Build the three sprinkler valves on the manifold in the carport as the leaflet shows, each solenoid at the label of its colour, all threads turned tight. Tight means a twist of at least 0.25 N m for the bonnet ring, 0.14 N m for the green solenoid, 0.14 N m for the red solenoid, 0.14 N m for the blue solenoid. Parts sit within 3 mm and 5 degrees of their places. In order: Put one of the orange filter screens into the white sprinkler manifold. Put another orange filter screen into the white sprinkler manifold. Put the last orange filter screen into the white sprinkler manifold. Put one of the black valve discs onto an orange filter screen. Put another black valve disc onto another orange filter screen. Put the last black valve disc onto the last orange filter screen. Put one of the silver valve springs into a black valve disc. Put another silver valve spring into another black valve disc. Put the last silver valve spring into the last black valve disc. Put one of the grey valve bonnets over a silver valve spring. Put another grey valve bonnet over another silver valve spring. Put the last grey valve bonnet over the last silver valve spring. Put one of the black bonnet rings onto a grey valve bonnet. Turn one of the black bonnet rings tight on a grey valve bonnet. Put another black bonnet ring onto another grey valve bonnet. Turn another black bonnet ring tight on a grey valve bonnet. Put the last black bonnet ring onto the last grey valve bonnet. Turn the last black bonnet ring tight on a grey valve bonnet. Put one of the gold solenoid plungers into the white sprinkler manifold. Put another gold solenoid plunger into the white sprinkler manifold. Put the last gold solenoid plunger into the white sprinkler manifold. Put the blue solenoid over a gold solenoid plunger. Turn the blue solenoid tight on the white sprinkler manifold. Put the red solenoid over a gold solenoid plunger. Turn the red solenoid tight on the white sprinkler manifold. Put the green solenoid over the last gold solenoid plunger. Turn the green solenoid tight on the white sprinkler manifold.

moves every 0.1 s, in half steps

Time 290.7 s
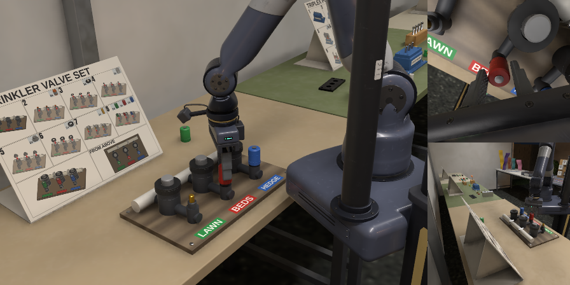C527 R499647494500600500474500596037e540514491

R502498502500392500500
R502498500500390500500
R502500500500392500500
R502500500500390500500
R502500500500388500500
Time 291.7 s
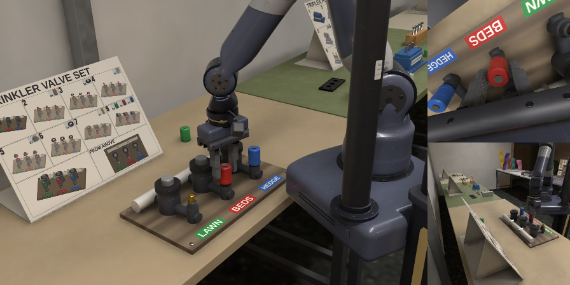C527 R499647494500600500428500431037e540514491

R502498500500388500500
R502498500500390500500
R502500500502390500500
R502500500502390500500
R504498500500390500500
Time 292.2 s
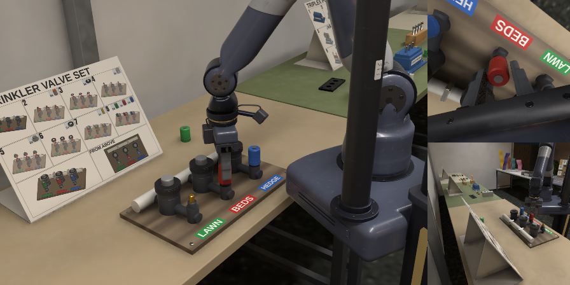C527 R499647494500600500524500403037e540514491

R502498502500388500500
R502500500500392500500
R502500500500392500500
R502498500500390500500
R502498500502398500500
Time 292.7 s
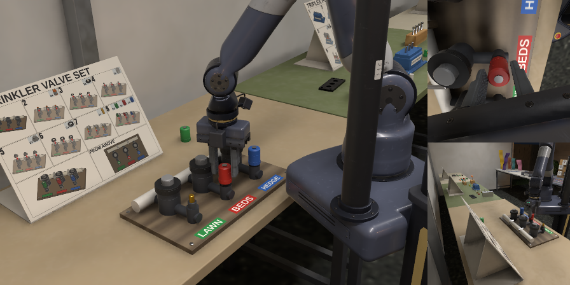C527 R499647494500600500596500472037e540514491

R502498500502436500500
hold
R502500502
R502500502500500500484
hold
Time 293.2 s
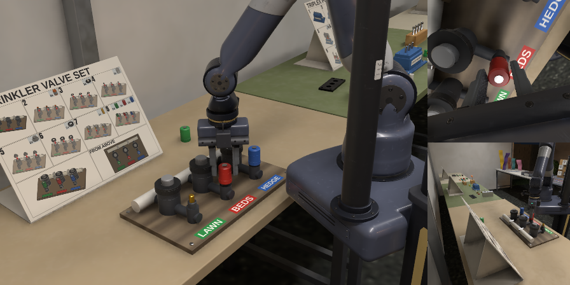C527 R499647494500600500600500500036e540514491

hold
hold
R502498500500508502500
R502498500500546502500
R502498500498586500500
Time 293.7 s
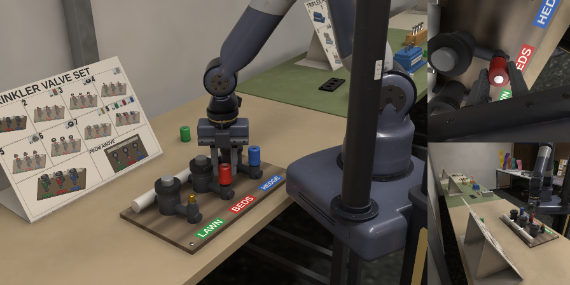C527 R499647494500600500599500485030e540514491

R502500500498606502500
R502498500500610502500
R502498500500610500500
R502498500500612500500
R502498500500610502500
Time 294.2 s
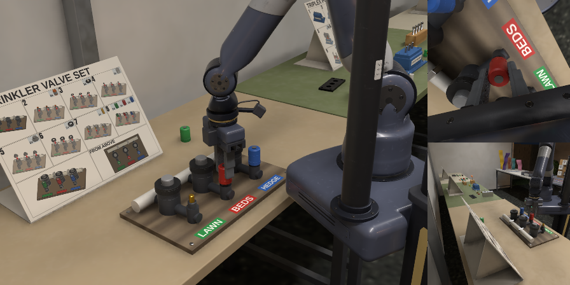C527 R499647494500600500539500408029e540514491

R502498500500612502500
R502498500500612500500
R502498500500610500500
R502498500500610502500
R502498500500610502500
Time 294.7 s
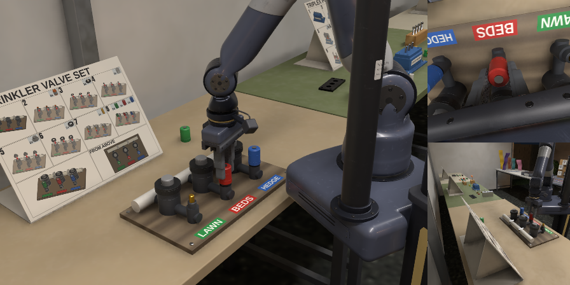C527 R499647494500600500440500420029e540514491

R502498500500610502500
R502498500498610502500
R502498500498610502500
R502498500500612502500
R502498500500610502500
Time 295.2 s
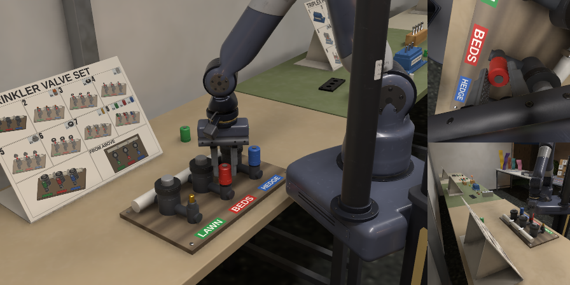C527 R499647494500600500401500512029e540514491

R502498500500610502500
R502498500500610502500
R502498500500612502500
R502498500500612502500
R502498500500602502500
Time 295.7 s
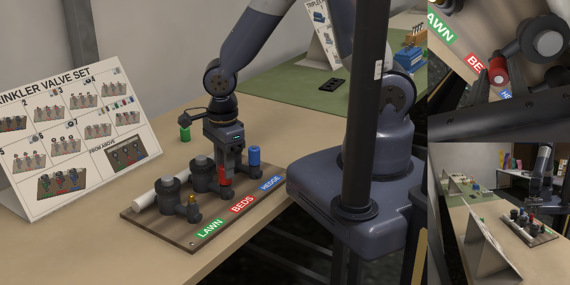C527 R499647494500600500461500592029e540514491

R502498500500562500500
R502498500500522500500
hold
R502498500500500500500
R502498500500500500510
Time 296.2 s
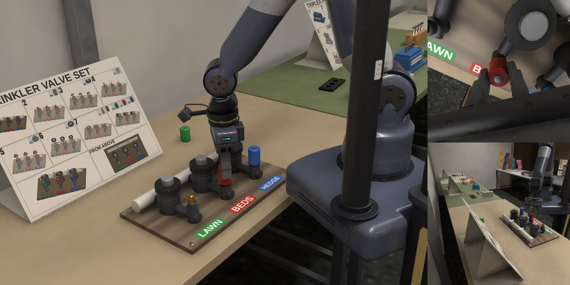C527 R499647494500600500487500599029e540514491

R502498500500500500508
hold
hold
R502500500500494500500
R502500500500464500500
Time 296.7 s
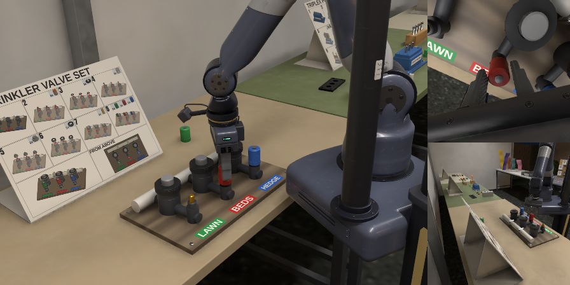C527 R499647494500600500486500599037e540514491

R502498502500430500500
R502498502500406500500
R502500500500396502500
R502500500500390500500
R502498500500388500500
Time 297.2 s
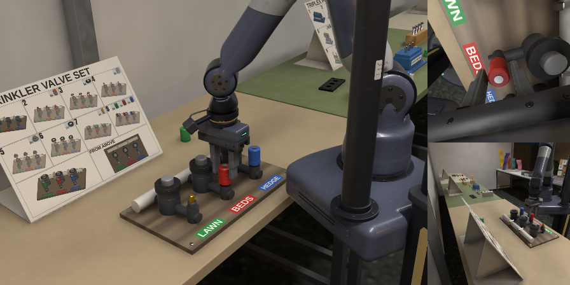C527 R499647494500600500415500553037e540514491

R502498500500390500500
R502498500500390500500
R502500500500390500500
R502500500500388500500
R504500502500390500500
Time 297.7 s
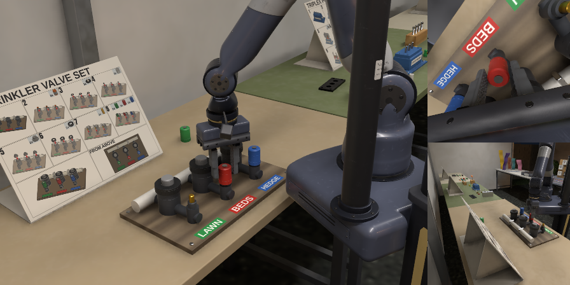C527 R499647494500600500411500453037e540514491

R502498502500392500500
R502498500500390500500
R502498500500390500500
R502500500500390500500
R502500500500390500500
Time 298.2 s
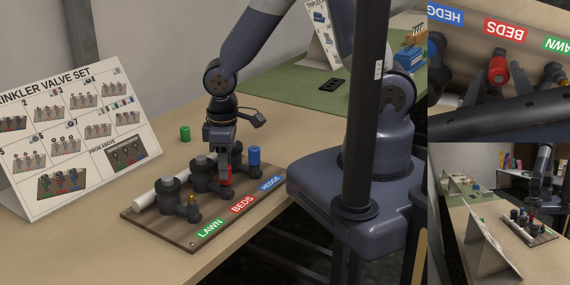C527 R499647494500600500495500400037e540514491

R502498500502390500500
R502498500502390502500
R502500500500392500500
R502500502500390500500
R502498502500388500500
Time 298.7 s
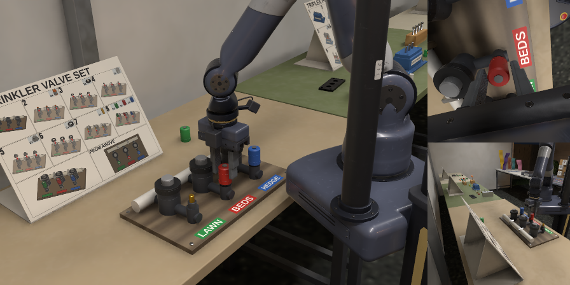C527 R499647494500600500584500445037e540514491

R502498500500388500500
R502498500500390500500
R502500500502392500500
R502500500502392500500
R502500500500390500500
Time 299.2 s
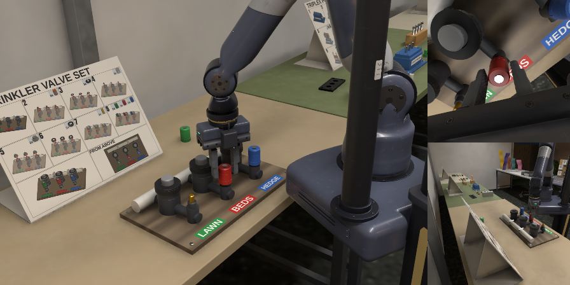C527 R499647494500600500589500545037e540514491

R502498502500398500500
R502498502500416500500
R502498500500450500500
R502500500500482500500
hold
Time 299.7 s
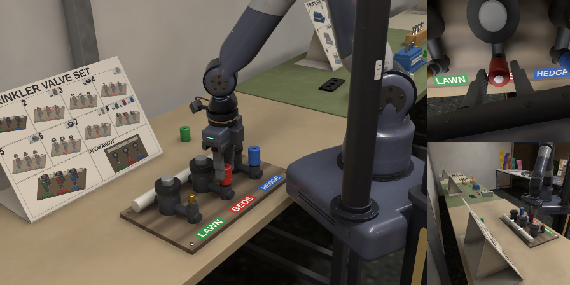C527 R499647494500600500546500589037e540514491

R502498500500502502484
R502498500
R504500500500500500500
R502500500
hold
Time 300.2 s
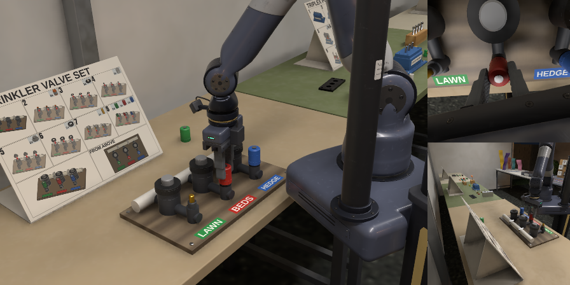C527 R499647494500600500546500589030e540514491

hold
R502500500500530500500
R502500500500562500500
R502500500500584500500
R502500500498600500500
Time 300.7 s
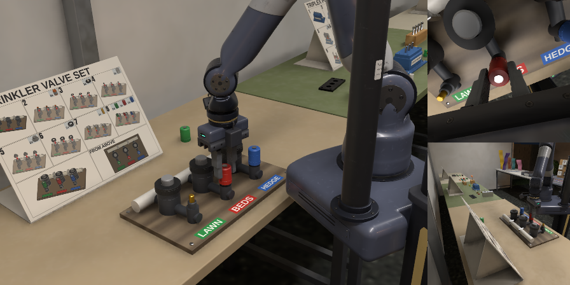C527 R499647494500600500583500555030e540514491

R502500500498608500500
R502500500500610500500
R502500500500612500500
R502500500498612502500
R502500500498610502500
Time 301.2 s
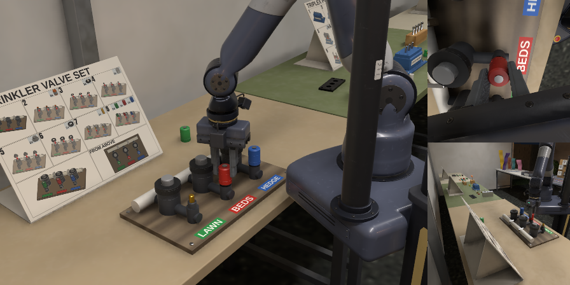C527 R499647494500600500590500456030e540514491

R502500500500610500500
R502500500500612500500
R502500500500610502500
R502500500500610502500
R502500500500610502500
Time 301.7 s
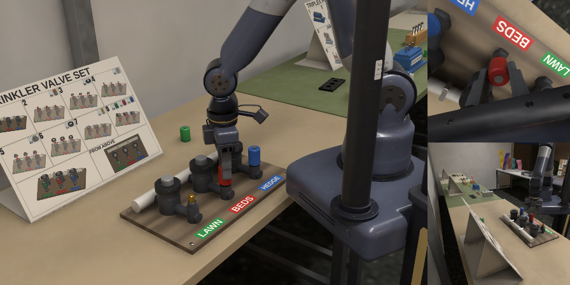C527 R499647494500600500507500400030e540514491

R502500500500610500500
R502500500500610500500
R502500500500610502500
R502500500500610502500
R502500500500610502500
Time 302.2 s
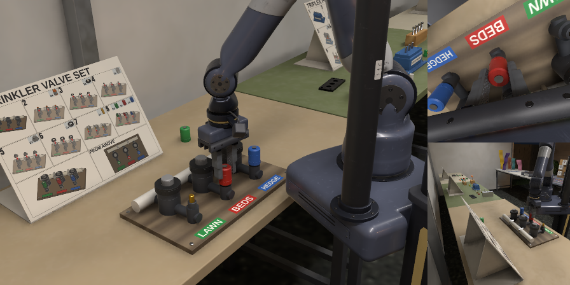C527 R499647494500600500417500444030e540514491

R502500500498610502500
R502500500498610502500
R502500500500612502500
R502500500500610502500
R502500502500606502500
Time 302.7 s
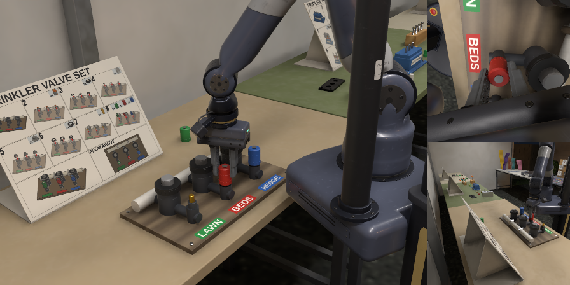C527 R499647494501600500410500543030e540515491

R502500500500594502500
R502500500500576502500
R502500500500548502500
R502500500500526502500
R502500500500518500500
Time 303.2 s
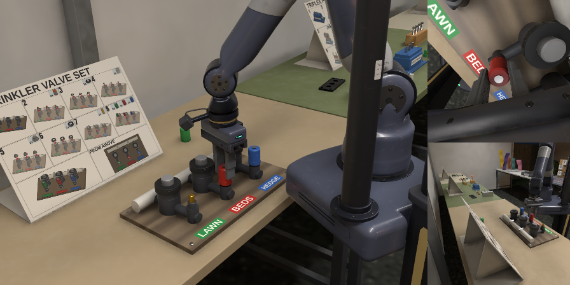C527 R499647494500600500442500582030e540515491

R502500500500516500500
R502500500500512500500
R502500500500508500500
R502500500500506500500
R502500500500506500500
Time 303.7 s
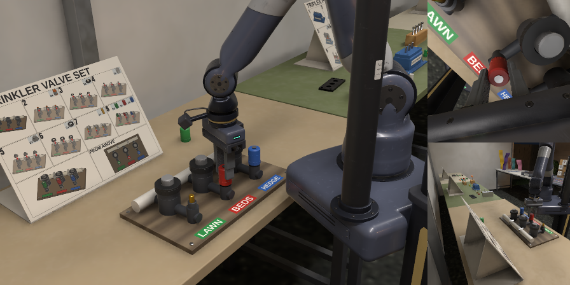C527 R499647494500600500450500586030e540515491

R502500500500506500500
R502500500500506500500
R502500500500506500500
R502500500500508500500
R502500500500508500500
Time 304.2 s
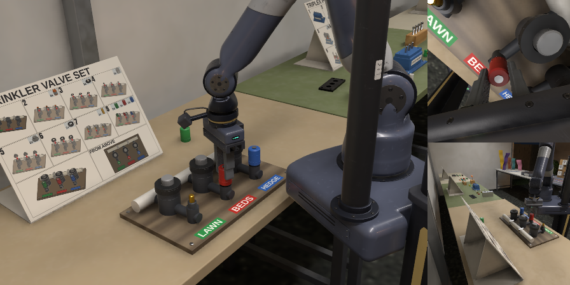C527 R499647494500600500454500589030e540515491

R502498500500498500500
hold
hold
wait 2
R502498500500498500510
R502498500500498500508
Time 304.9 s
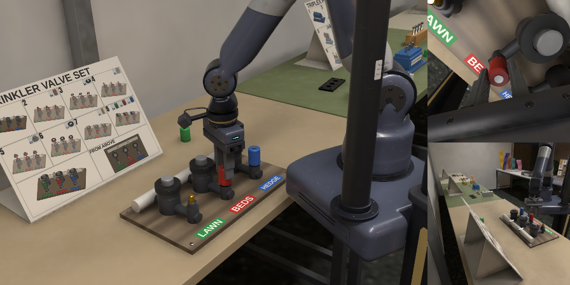C527 R499647494500600500453500588031e540515491

hold
hold
R502492500
R502472500
R499454510500494500500
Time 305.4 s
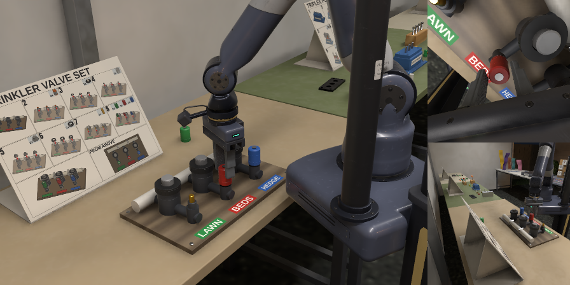C527 R499645494500600500453500588038e542513491

R492446533500478500500
R481458560500462500500
R472480585500446500500
R469498599500436500509
R468504603502432500500
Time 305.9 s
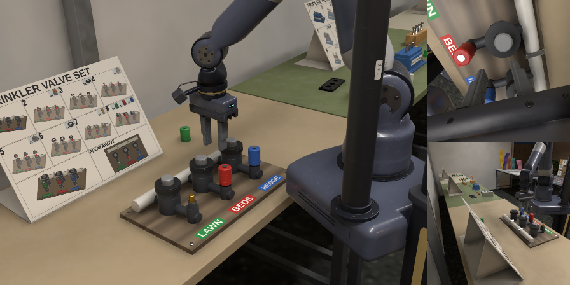C527 R492636511500600499422501563043e545513497

R468506603502430500500
R468508603502430500500
R468512603500430500500
R469516601500432500500
R469518601502432500500
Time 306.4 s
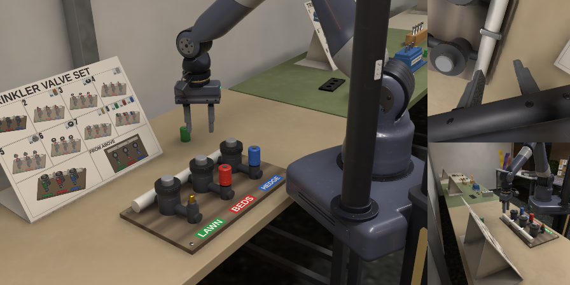C527 R482640539500600499400500502047e535521512

R469518599502432500500
R469518599502432500491
R469518599502432502500
R469518599502432502500
R471520593502436500500
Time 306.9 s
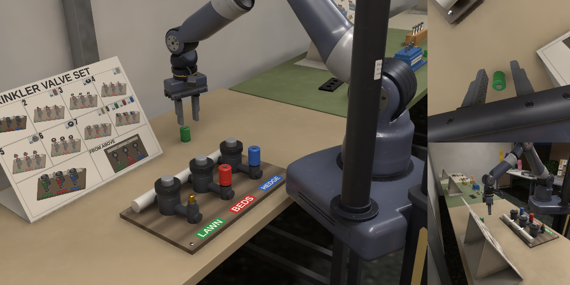C527 R472645566500600500419500442038e527534527

R477522578500446500509
R486526549500464500500
R494522521502482500500
R499510506
hold
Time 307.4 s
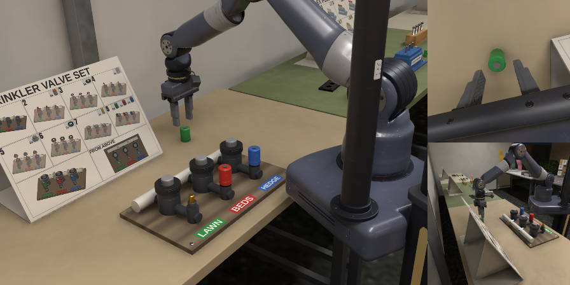C527 R468651578500600500439500421047e523544535

hold
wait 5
R504498496
hold
hold
hold
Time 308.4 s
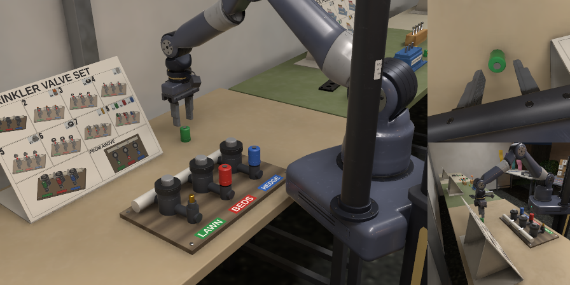C527 R468651578500600500439500421047e523544535

R504512500
R506526501500502502500
R506534501
R504532500
R502528500
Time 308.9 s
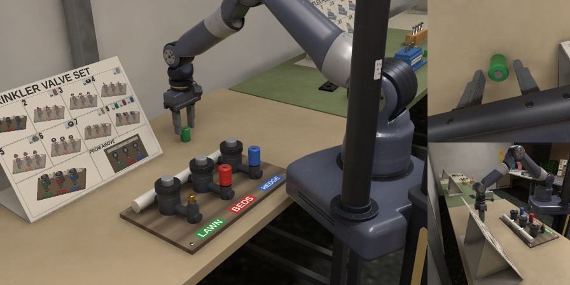C527 R469658578500600500438500421047e522547536

R502520498500500500475
R502508498
hold
hold
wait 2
R502496498
